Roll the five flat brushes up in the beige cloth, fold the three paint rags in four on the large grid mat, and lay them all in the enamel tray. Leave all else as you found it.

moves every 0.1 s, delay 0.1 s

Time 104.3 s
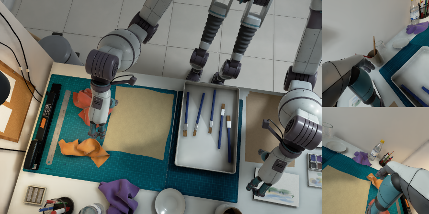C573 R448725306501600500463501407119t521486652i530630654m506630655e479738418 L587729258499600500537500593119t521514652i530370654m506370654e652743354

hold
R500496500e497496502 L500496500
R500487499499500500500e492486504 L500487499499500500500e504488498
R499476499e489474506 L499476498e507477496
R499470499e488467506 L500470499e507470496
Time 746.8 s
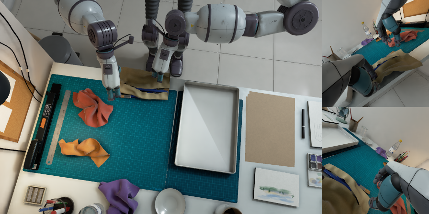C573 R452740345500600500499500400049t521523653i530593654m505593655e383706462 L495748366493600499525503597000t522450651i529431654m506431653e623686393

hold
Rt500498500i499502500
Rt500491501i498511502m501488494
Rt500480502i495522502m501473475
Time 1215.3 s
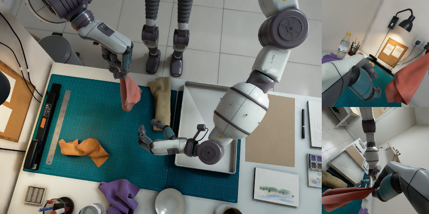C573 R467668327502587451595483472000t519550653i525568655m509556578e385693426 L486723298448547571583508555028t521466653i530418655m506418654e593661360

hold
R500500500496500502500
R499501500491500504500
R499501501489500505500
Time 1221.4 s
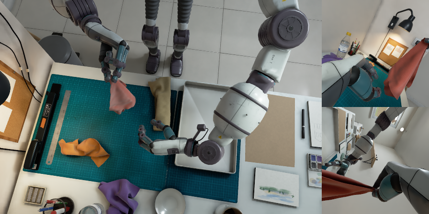C573 R460669325495517402594466489000t519550653i525568655m509556578e382707470 L486723298448547571583508555028t521466653i530418655m506418654e593661360

hold
hold
hold
hold
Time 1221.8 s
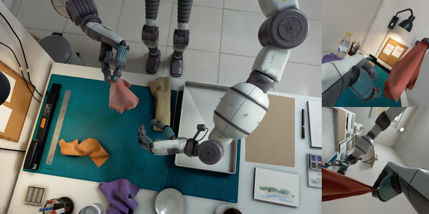C573 R460669325495517402594466489000t519550653i525568655m509556578e382707470 L486723298448547571583508555028t521466653i530418655m506418654e593661360

hold
hold
hold
hold
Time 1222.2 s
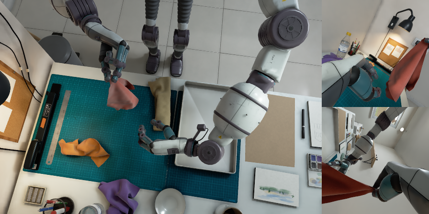C573 R460669325495517402594466489000t519550653i525568655m509556578e382707470 L486723298448547571583508555028t521466653i530418655m506418654e593661360

hold
hold
hold
hold
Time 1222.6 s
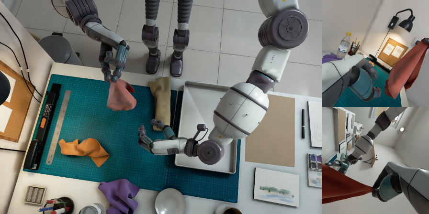C573 R460669325495517402594466489000t519550653i525568655m509556578e382707470 L486723298448547571583508555028t521466653i530418655m506418654e593661360

hold
hold
hold
hold
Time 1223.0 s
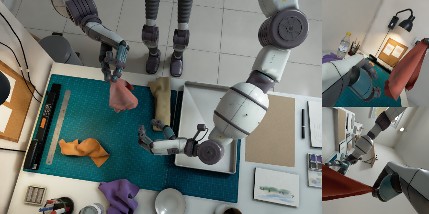C573 R460669325495517402594466489000t519550653i525568655m509556578e382707470 L486723298448547571583508555028t521466653i530418655m506418654e593661360

hold
hold
hold
hold
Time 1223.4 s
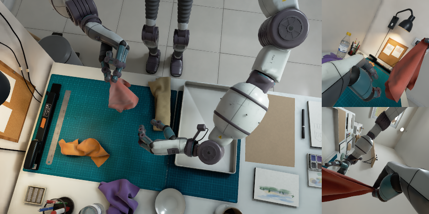C573 R460669325495517402594466489000t519550653i525568655m509556578e382707470 L486723298448547571583508555028t521466653i530418655m506418654e593661360

hold
hold
hold
hold
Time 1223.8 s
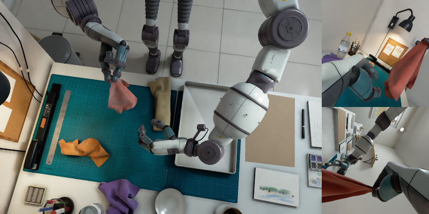C573 R460669325495517402594466489000t519550653i525568655m509556578e382707470 L486723298448547571583508555028t521466653i530418655m506418654e593661360

hold
hold
hold
hold
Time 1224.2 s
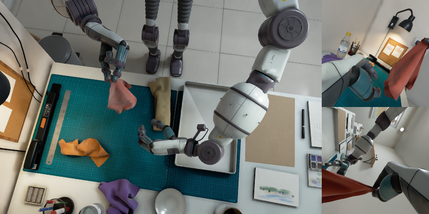C573 R460669325495517402594466489000t519550653i525568655m509556578e382707470 L486723298448547571583508555028t521466653i530418655m506418654e593661360

hold
hold
hold
hold
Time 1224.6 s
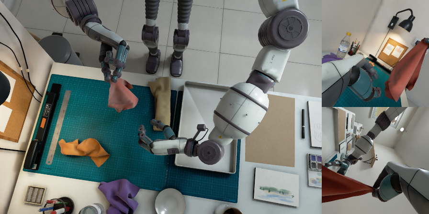C573 R460669325495517402594466489000t519550653i525568655m509556578e382707470 L486723298448547571583508555028t521466653i530418655m506418654e593661360

hold
hold
hold
hold
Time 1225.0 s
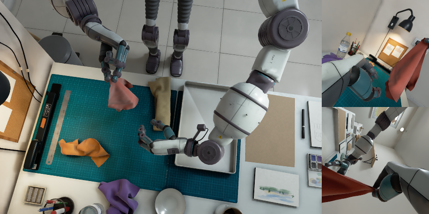C573 R460669325495517402594466489000t519550653i525568655m509556578e382707470 L486723298448547571583508555028t521466653i530418655m506418654e593661360

hold
hold
hold
hold
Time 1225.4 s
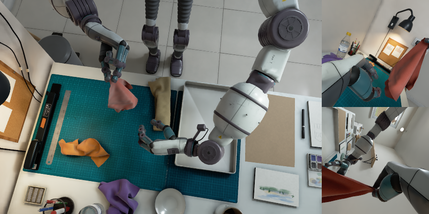C573 R460669325495517402594466489000t519550653i525568655m509556578e382707470 L486723298448547571583508555028t521466653i530418655m506418654e593661360

hold
hold
L500500502500499500500
L502498509500494501500
L504496516500489502500t500499500i500501500m500501500
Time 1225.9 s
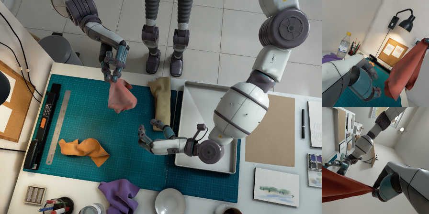C573 R460669325495517402594466489000t519550653i525568655m509556578e382707470 L486723298448547571583508555028t521466653i530418655m506418654e593661360

L506495521500486502500t500497500i500502500
L505494522499485502500t500499500i500501500
L504494522499484502500t500498500i500501500m500501500
L504495523500485502500t500501500m500499500
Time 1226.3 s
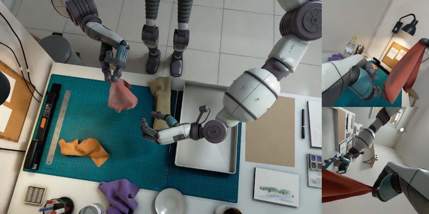C573 R461668325495516401594466490000t519550653i525568655m509556578e381706470 L487722305435546561572510569025t521464653i530419655m506419654e611661367

L504495523500485503500m500501500
L504495522500485503500m500499500
L504495522500485503500t500499500m500501500
L503494522500485502500i500501500m500501500
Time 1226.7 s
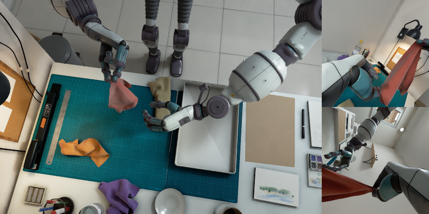C573 R460669325495517401594466490000t519550653i525568655m509556578e381706470 L488719315421544543553512584025t521465653i530420654m506419654e627662378

L503495523500485502500t500497500i500502500
L502495523500486502500t500499500i500501500
L502496523500486503500t500498500i500501500m500501500
L501495522500486503500t500500501m500501500
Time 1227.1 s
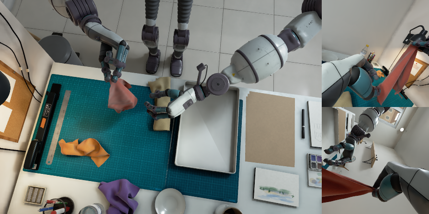C573 R460669325495517401594466490000t519550653i525568655m509556578e381706470 L489717322414542527536513592022t521463653i530421655m506420654e637666389

L495498520499486502500t500498500i500502500
L489500517499487502500t499500500i500501500m500501500
L484502517499487503500t500500499
L483502516498487503500m500501500e487539527
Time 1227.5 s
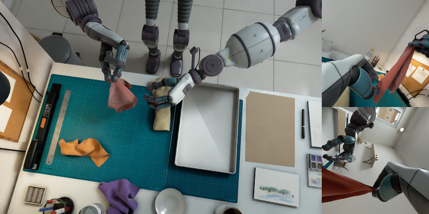C573 R461668325495516401594466490000t519550653i525568655m509556578e381706470 L487716330409540510517515598020t521462653i530422655m506421654e640677402

L483501516498487503500m500501500e484537525
R500499500 L483500516498488503500t500499500i500501500m500501500e482537526
L483502516498488502500t500498500i500502500
L484501515498488502500t500501500i500501500
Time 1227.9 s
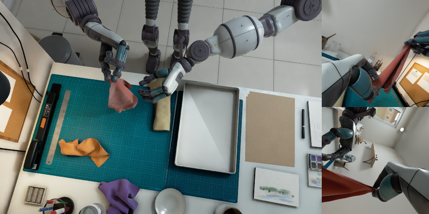C573 R461668325495517402594466490000t519550653i525568655m509556578e381706470 L480716336407536490496517598019t521462653i530423655m506422654e635691412

L489501510499492502500t500499500i500501500
Lt500500501i500499500
hold
L500501499500500500500
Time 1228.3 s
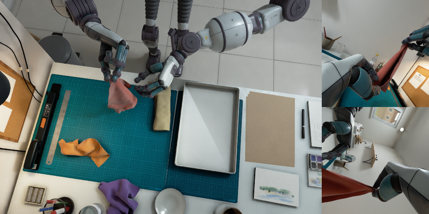C573 R460668325495516401594466489000t519550653i525568655m509556578e381707469 L477716339408535481487518597018t521461653i530423655m506422654e629701419

hold
hold
hold
hold
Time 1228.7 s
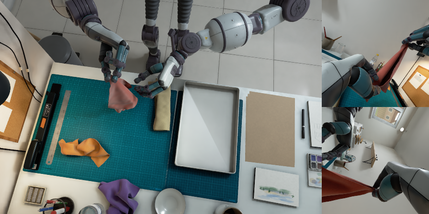C573 R460668325495517402594466489000t519550653i525568655m509556578e382707469 L477716339408535481487518597018t521461654i530423655m506422654e628701419

hold
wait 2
L496501500
L492503500
L490504499
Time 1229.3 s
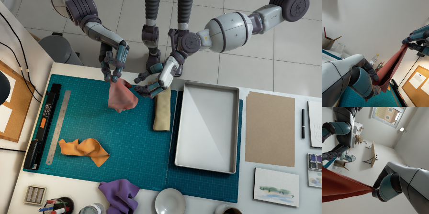C573 R461668325495517402594466489000t519550653i525568655m509556578e381707470 L476717339408535481487518597018t521461654i530423655m506422654e628701419

L490505499
L490504499
L490504499
L491504499e492503496
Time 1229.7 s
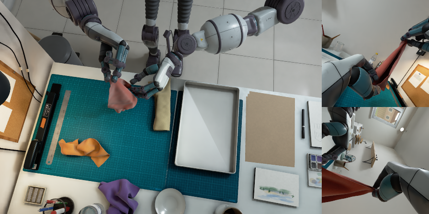C573 R460668325495517402594466489000t519550653i525568655m509556578e382707470 L472718338408535481487518597018t521461654i530423655m506422654e624704419

L491504499
L494502499
hold
hold
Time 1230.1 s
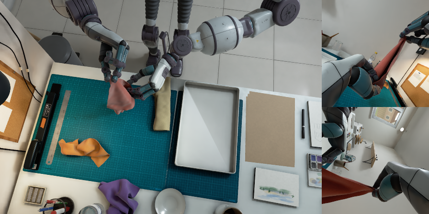C573 R460668325495517402594466489000t519550653i525568655m509556578e382707470 L468720338408535481487518597018t521461654i530423655m506422654e621706417

Lt500498499i500502500m500501500
Lt500496499i500501500
Lt501493498i500503499
Lt500498500i500502500m500502500
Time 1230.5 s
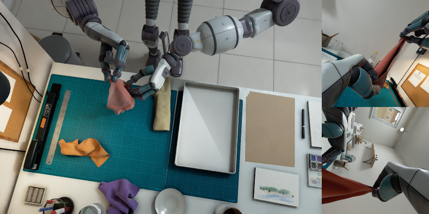C573 R461668325495517402594466489000t519550653i525568655m509556578e381707470 L469720338408535481487518597015t521459653i530424655m506423654e621706417

Li500501500m500501500
Lt500498499i500503499m500501499
Lt500501500i500501500m500502500
Lt500498500i500502500m500501500
Lt500495499i500503499m500502500
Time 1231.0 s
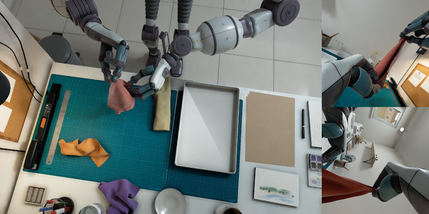C573 R460668325495517402594466489000t519550653i525568655m509556578e381706470 L469720338408535481487518597009t522456652i530427654m506425654e621706417

Lt500502501i500500501m500500501
Lt500501500i500500501m500501500
L500500499t500498500i500502500m500502500
Lt500499501i500502500m500503500
Lt500501500m500501500
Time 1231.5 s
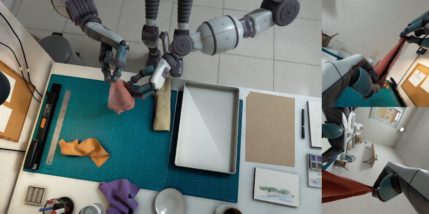C573 R460668325495517402594466489000t519550653i525568655m509556578e381706470 L469720338408535481487518597007t522455652i530428655m506427654e621706417

Lt500497499i500504499m500502499
Lt499500500i500501500m499500500
Lt500496499i500502499m500501499
Lt500502501i500499501m500500501
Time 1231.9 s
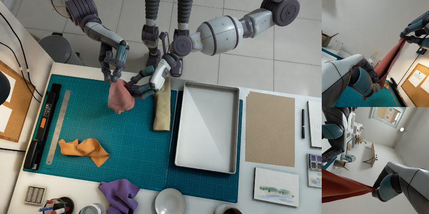C573 R460668325495517402594466489000t519550653i525568655m509556578e381706470 L469720338408535481487518597003t521453652i530431654m506429654e621706417

L500500499t500499501i500503501m500504501
Lt500498501
Li500506500m500506500
Lt500495500i500507499m500506500
Lt500494500m500506500
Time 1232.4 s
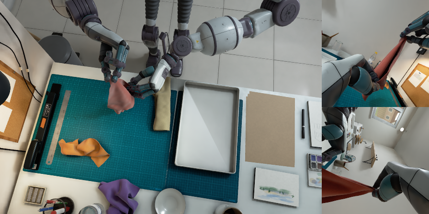C573 R460668325495517402594466489000t519550653i525568655m509556578e381706470 L469720337408535481487518597000t522452653i530433655m506432655e621706417

Lt500493499m500505499
Lt501493498i500507498m500502499
Lt501489496i499510496m501503498
Lt502484494i499513495m501503498
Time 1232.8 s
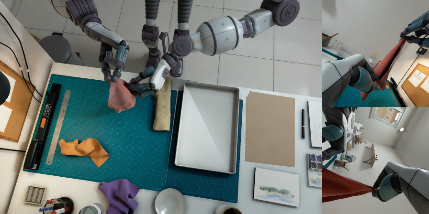C573 R460668325495517402594466489000t519550653i525568655m509556578e381707470 L469720337408535481487518597000t521451654i530435656m506439655e621706417

hold
Lt502483495m500502499
hold
hold
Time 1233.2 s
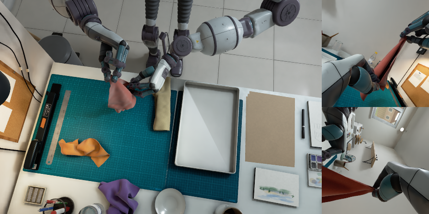C573 R460668325495517402594466489000t519550653i525568655m509556578e381707470 L469720337408535481487518597000t520452654i530439654m506440653e621706417

hold
hold
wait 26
L505499501
L510497502
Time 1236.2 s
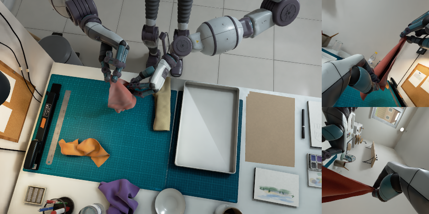C573 R460668325495517402594466489000t519550653i525568655m509556578e381706470 L469720337408535481487518597000t520452654i530439654m506441653e621706417

L512497502
L511496501
L511496501
L511497501
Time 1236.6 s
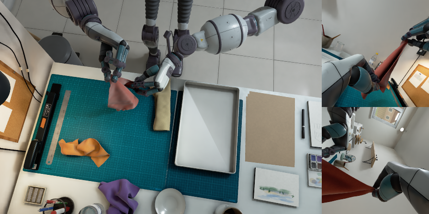C573 R461668325495517402594466489000t519550653i525568655m509556578e381706470 L473718338408535481487518597000t520452654i530439654m506441653e624704419

L507499501
hold
hold
hold
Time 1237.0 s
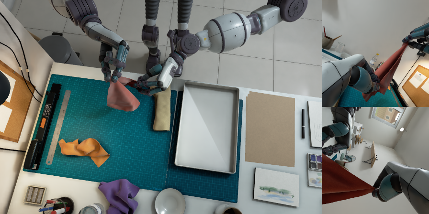C573 R461668325495517402594466489000t519550653i525568655m509556578e381706470 L476718338408535481487518597000t520452654i530439654m506441653e627703420

hold
hold
hold
hold
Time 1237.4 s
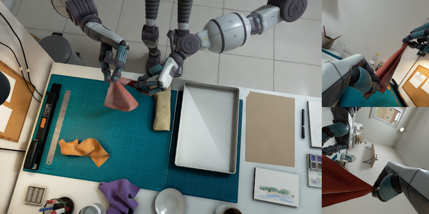C573 R460668325495517402594466489000t519550653i525568655m509556578e381706470 L476718338408535481487518597000t520452654i530439654m506441653e627703420

hold
hold
hold
hold
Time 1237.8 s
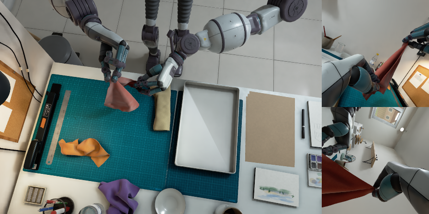C573 R460668325495517402594466489000t519550653i525568655m509556578e381707470 L476718338408535481487518597000t520452654i530439654m506441653e627703420

hold
hold
hold
hold
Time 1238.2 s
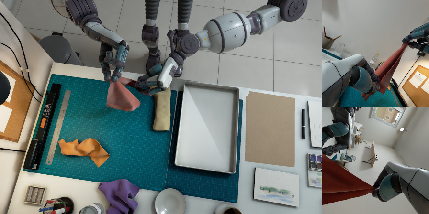C573 R460668325495517402594466489000t519550653i525568655m509556578e381707470 L476718338408535481487518597000t520452654i530439654m506441653e627703420

hold
hold
hold
hold
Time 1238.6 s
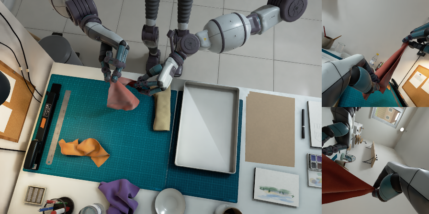C573 R460668325495517402594466489000t519550653i525568655m509556578e381707470 L476718338408535481487518597000t520452654i530439654m506441653e627703420

hold
hold
hold
hold
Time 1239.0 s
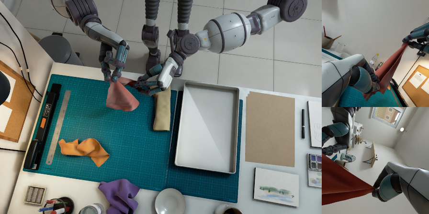C573 R460668325495517402594466489000t519550653i525568655m509556578e381706470 L476718338408535481487518597000t520452654i530439654m506441653e627703420

hold
hold
hold
hold
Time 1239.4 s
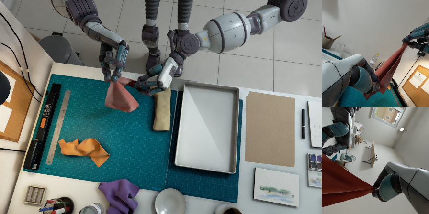C573 R460668325495517402594466489000t519550653i525568655m509556578e381706470 L476718338408535481487518597000t520452654i530439654m506441653e627703420

hold
hold
hold
hold
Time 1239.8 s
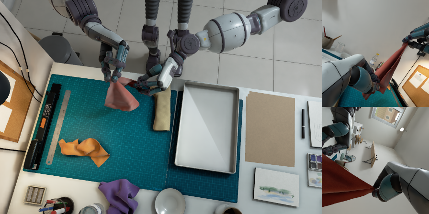C573 R460668325495517402594466489000t519550653i525568655m509556578e381706470 L476718338408535481487518597000t520452654i530439654m506441653e627703420

hold
hold
hold
hold
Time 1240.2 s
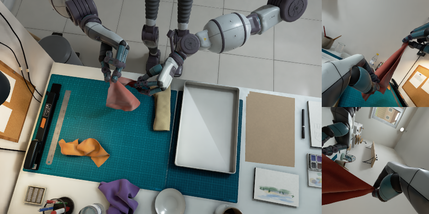C573 R460668325495517402594466489000t519550653i525568655m509556578e381706470 L476718338408535481487518597000t520452654i530439654m506441653e627703420

hold
hold
hold
hold
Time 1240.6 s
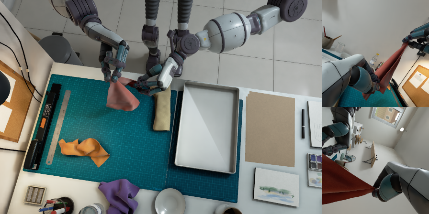C573 R460668325495517402594466489000t519550653i525568655m509556578e381706470 L476718338408535481487518597000t520452654i530439654m506441653e627703420

hold
hold
hold
hold
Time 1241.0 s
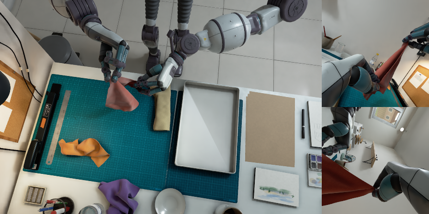C573 R460668325495517402594466489000t519550653i525568655m509556578e381706470 L476718338408535481487518597000t520452654i530439654m506441653e627703420

hold
hold
hold
hold
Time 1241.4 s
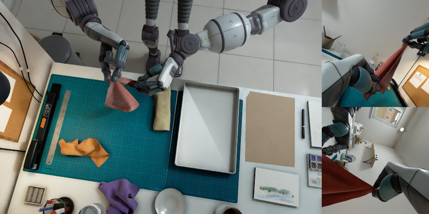C573 R460668325495517402594466489000t519550653i525568655m509556578e381706470 L476718338408535481487518597000t520452654i530439654m506441653e627703420

hold
hold
hold
hold
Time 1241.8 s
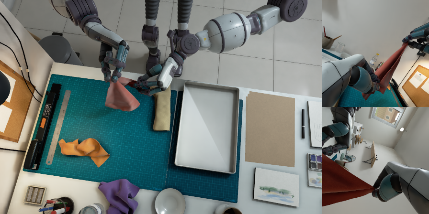C573 R460668325495517402594466489000t519550653i525568655m509556578e381706470 L476718338408535481487518597000t520452654i530439654m506441653e627703420

hold
hold
hold
hold
R496501502503503496500e515512505 L500497500500500498500e504492489
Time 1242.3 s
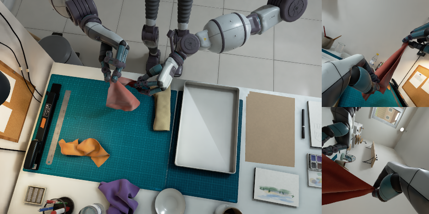C573 R460668325495517402594466489000t519550653i525568655m509556578e381706470 L476718338408535481487518597000t519452654i530439654m506441653e627703420

R492501504506505493500e526520509 L500495501501500495500e506486482
R490501505507506491500 L501493501501499493500e506484480
R490501505507506492500 L500493501501500493500
R490502505508507492500 L500494501501500493500
